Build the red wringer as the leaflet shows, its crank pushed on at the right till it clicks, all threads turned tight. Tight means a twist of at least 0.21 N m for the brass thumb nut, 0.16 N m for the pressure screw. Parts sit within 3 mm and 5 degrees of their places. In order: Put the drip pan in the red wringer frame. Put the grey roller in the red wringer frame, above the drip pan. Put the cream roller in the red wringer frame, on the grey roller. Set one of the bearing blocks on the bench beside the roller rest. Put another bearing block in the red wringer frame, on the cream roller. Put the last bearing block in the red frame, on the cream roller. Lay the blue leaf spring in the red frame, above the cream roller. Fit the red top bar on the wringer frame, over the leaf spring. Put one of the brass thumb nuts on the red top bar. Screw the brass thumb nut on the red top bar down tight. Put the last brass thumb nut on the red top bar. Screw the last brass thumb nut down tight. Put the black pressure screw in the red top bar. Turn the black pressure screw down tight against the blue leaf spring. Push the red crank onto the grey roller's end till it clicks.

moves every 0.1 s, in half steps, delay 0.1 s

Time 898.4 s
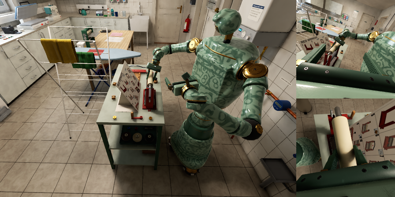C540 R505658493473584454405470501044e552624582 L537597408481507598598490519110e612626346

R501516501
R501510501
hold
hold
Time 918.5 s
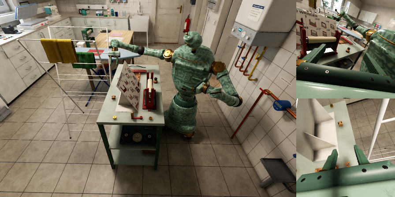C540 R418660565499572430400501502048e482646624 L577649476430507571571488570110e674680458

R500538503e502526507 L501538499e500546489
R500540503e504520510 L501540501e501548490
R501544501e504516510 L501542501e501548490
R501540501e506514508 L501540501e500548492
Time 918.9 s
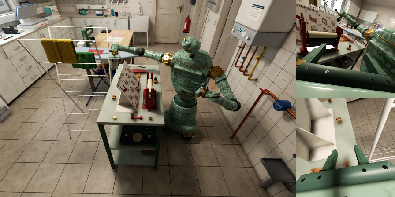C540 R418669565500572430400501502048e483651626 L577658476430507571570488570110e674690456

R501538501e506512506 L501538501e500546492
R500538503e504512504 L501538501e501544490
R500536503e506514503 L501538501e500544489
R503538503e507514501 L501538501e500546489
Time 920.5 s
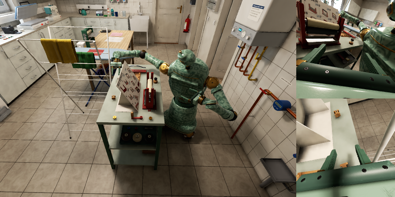C540 R420687562498565424400498501054e487658629 L577675477430507571571489570110e674713450

R515516423456496511500
R502524414461492509500
R489532407469490506500
R481532404483490503500
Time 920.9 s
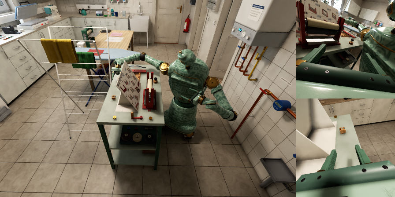C540 R422691545498540408400491499054e487666631 L577675477430507571570489570110e674713450

R479528400494490500500
R486518398504492498500
R499510397510492496500
R518502398515490493500
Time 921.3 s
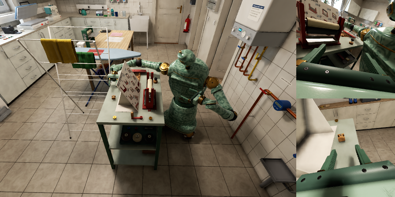C540 R417696523505537407401491492054e476676616 L577675477430507571570489570110e674713450

R530502405521488492500
R529510420520492494500
R523520439513496495500
R512516467506498497500
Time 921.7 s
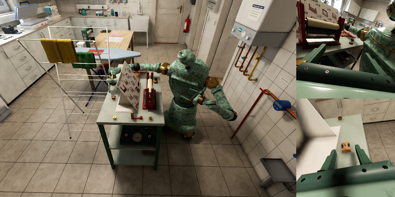C540 R422699504514548414401499484054e470682599 L577675477430507571570489570110e674713450

hold
R501498501
hold
R501500499
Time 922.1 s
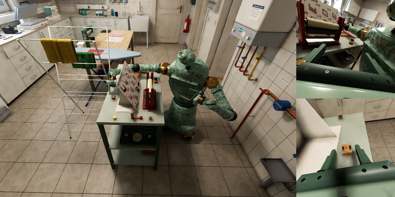C540 R423700502515549414401500483054e469682595 L577675477430507571570489570110e674713450

R503506491500502500500
R502514483
R504524476503502500500
R505530474503504500500
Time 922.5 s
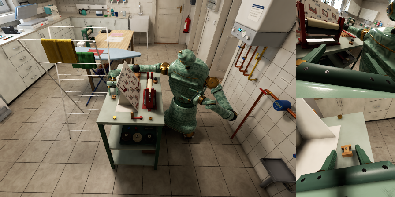C540 R423702499514550414401500484054e469683594 L577675477430507571570489570110e674713450

R505526480
R503516489
R500508494
hold
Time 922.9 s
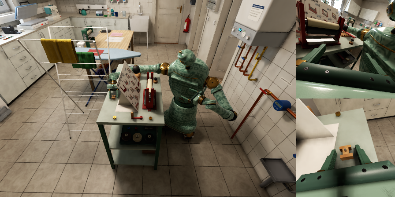C540 R424707495513551415401501486054e469685592 L577675477430507571570489570110e674713450

hold
hold
R501498501500500500460
R501498501500500500460
R501498501500500500460
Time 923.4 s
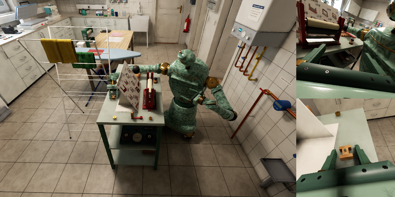C540 R424708495513551415401501486037e469685591 L577675477430507571570489570110e674713450

R501498501500500500490
R497484509500500500490
R495462523500500500490
R493444545
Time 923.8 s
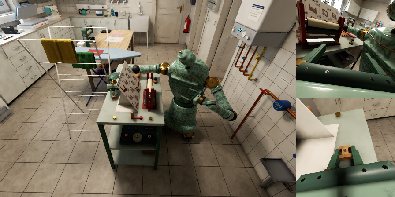C540 R424706496513551415401501486031e469685592 L577675477430507571570489570110e674713450

R489436572504498501500
R491438591507498501500
R498448600508498500500
R507458606508498500500
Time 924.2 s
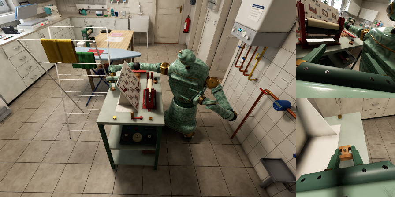C540 R422693512513554416401500485031e470679600 L577675477430507571571489570110e674713450

R514466610508498500500
R519470610508498500500
R524476611508496500500
R527478611510496501500
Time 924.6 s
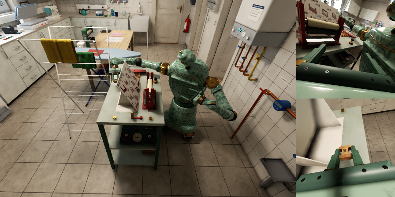C540 R426686535513559420401501485031e475674614 L577675477430507571571489570110e674713450

R525478613511496500500e535488559
R525478613513496501500e535492550
R524478611513496501500e531488543
R525474610516496501500e529484536
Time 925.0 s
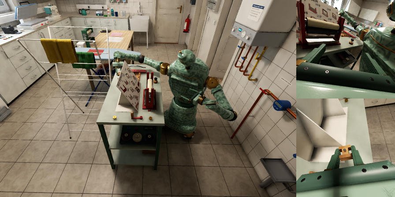C540 R431681558514565425402501483031e483671627 L577675477430507571571489570110e674713450

R525468610517496502500
R525462607518494504500
R526452603520494505500
R526448594517494505500
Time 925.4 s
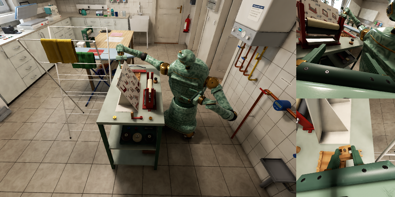C540 R437674581514574434402501480031e490667634 L577675477430507571570489570110e674713450

R524450576514496505500
R515462551510496504500
R508482521
R502496504
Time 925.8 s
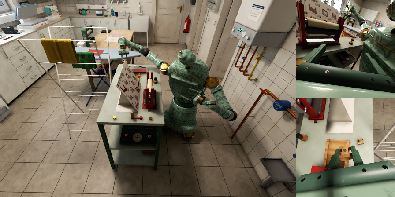C540 R441664594513580441403500477031e496656637 L577675477430507571571489570110e674713450

hold
hold
R501496501 L501496501
R500492503e503490503 L501492501499500501500e501492501
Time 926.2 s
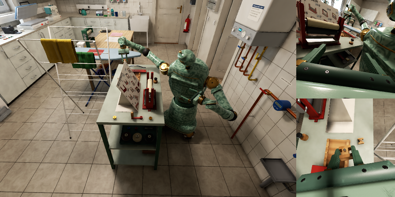C540 R441664594514580441403500477031e496655637 L577675477430507571570489570110e674713450

R502484504e507474504 L503484503e502484504
R503476506e510464507 L503476503e502476507
R503470503e509458508 L503470503e500468508
R501464501499502501500e507454510 L500462503e500460508
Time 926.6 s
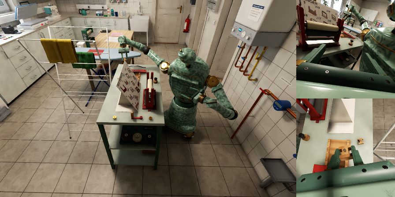C540 R442660595514580442403500477031e497650638 L577671477430507571571490570110e674710450

R500456503e507448507 L500456503e497456509
R500450503e504442504 L501450501e497452509
R501448501e503442503 L501448501e497450509
R501450501e502448504 L501452501499500501500e499452510
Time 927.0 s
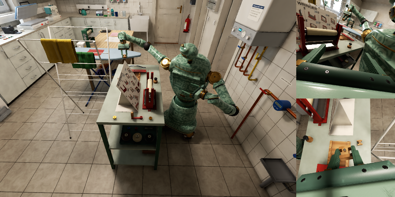C540 R442651595513580441403499477031e499639639 L578661478430507571571490570110e674701452

R500454503e502450504 L501454501e499452510
R501456501e502452504 L501456501e502452510
R501460501e502458507 L501460501e502456510
R501460501e500458506 L500460500e500456511
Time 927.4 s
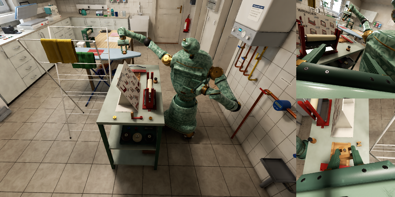C540 R442641595513580441403499477031e500627640 L578651478430507571571491570110e673690454

R500456500e502454504 L500458500e499454510
R500458500e502454504 L501460501e500454511
R501458501e502454504 L501458501e500454511
R501458501e502456504 L500458500e500454508
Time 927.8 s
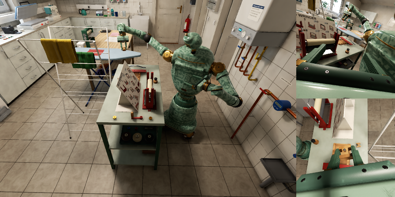C540 R442632595513580441403499477031e500618641 L578642478430507572571491570110e674681456

R500458500e500456503 L500458500e500454508
R500460500e500458503 L500460500e500456508
R500460503e502458504 L501460501e500456508
R500460503e500456503 L501460501e500456508
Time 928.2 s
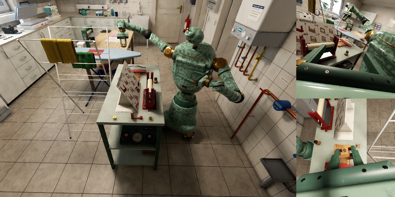C540 R442623595513580441403499477031e500608641 L578634478430507571571491570110e673671458

R500460500e500456503 L500462500e499456510
R500456500e501452501 L500458500e499454510
R501456501e501454501 L500458500e500452508
R501458501e501456501 L501460501e500454508
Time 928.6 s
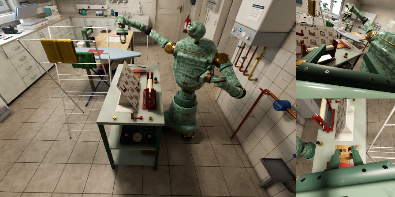C540 R442614595513580441403499477031e500598642 L578625478430507571571491570110e673661460

R500458500e500454500 L501458499e499454507
R500458500e500454500 L500458500e499454507
R500460500e501456501 L500460500e499456507
R500460500e501456501 L501460501e499456507
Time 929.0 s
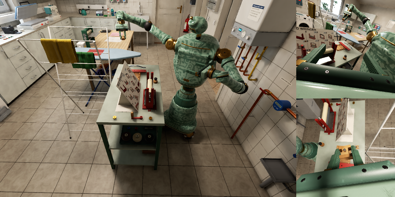C540 R442606595513580441403499477031e501588642 L578616478430507571571491570110e673651462

R500460500e501456501 L500460500e500456508
R501458501e501456501 L500460500501500499500e499456507
R501460501e501456499 L500460500e499456507
R500460500e501456499 L500460500e500456506
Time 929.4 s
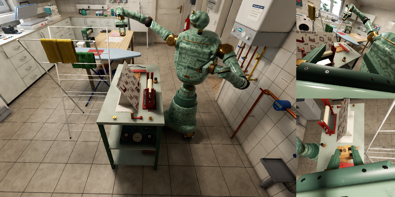C540 R442597595513580441403499477031e501579642 L577608478430507572571490570110e673642464

R500460500e501456499 L500462500e500458506
R499460501e500456497 L501462499e499458507
R500460500e501456499 L501460499e499456507
R500460500e501456499 L501460501e500456506
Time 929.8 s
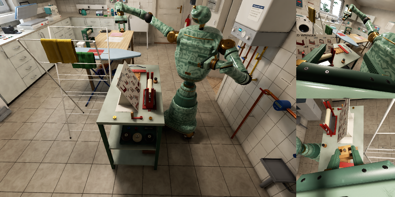C540 R441589595513580441403499477031e501569642 L577599477430507571571490570110e673633465

R501460501e500456497 L500460500e500458506
R500462500e500458497 L500462500e499458504
R500464500e500460500 L500464500e500460506
R500468500e500462503 L500470500e502462507
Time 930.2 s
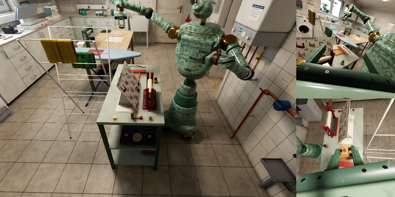C540 R441581594514580441403499477031e501560641 L577591477431507572571490570110e673624466

R500476500e502468504 L500476500e502468507
R500484500501500499500e499478501 L500484500e502478504
R500492500e500488497
hold
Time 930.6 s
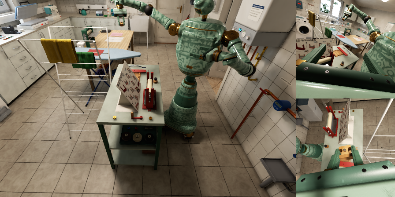C540 R441576594514580442403500477031e501553642 L577587477430507572571490570110e673617467

hold
hold
hold
hold
B500504502
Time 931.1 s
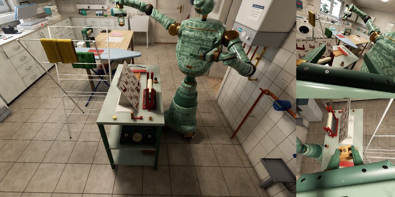C540 R441577594514580442403500477031e501553641 L577587477430507572571490570110e673617467

B498514508
B496527515
B495536520
B495539521
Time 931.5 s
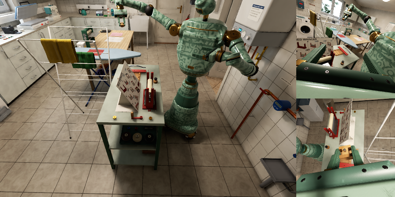C540 R445577588516580442403501475031e505553636 L583587474429507570569490571110e681617466

B496535519
B497525514
B498511506
hold
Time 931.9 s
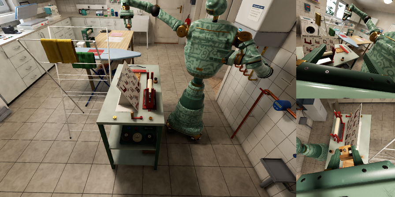C540 R460576571518580443405500469031e515553624 L605587465425507566565490575110e700617463

hold
hold
hold
hold
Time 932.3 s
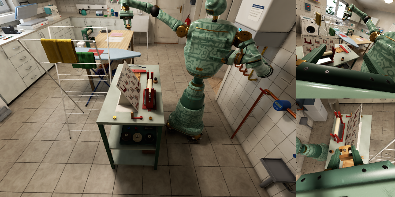C540 R459577572519580443405500469031e516553623 L604587466425507566565490575110e701617463

hold
hold
hold
hold
